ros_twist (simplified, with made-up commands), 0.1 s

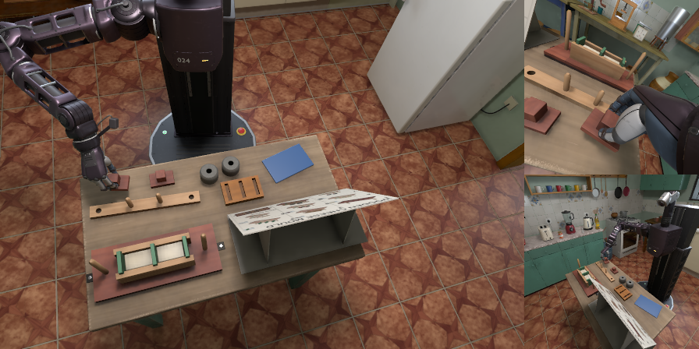R 444 -230 73, 0 25 -97, 100 1 0, 23, tips 12 21 105, 17 57 106, 2 57 107, -8 34 55, -18 33 50. Base. Camera 904 51 986, -45 13 -88, 9 99 11

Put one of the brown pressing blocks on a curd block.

twist: {linear: {x: 0.154, y: 0.053, z: 0.138}, angular: {x: -0.03, y: -0.02, z: 0.22}}
gripper: {position: 0.008}
thumb: {thumb_x: 0.000, thumb_y: 0.000, thumb_z: 0.000}
index: {index_x: 0.000, index_y: 0.000, index_z: 0.000}
middle: {middle_x: 0.000, middle_y: 0.000, middle_z: 0.000}
ring: {ring_x: 0.000, ring_y: 0.000, ring_z: 0.000}
little: {little_x: 0.000, little_y: 0.000, little_z: 0.000}
cmd_vel: {linear: {x: 0.000, y: 0.000}, angular: {z: 0.00}}
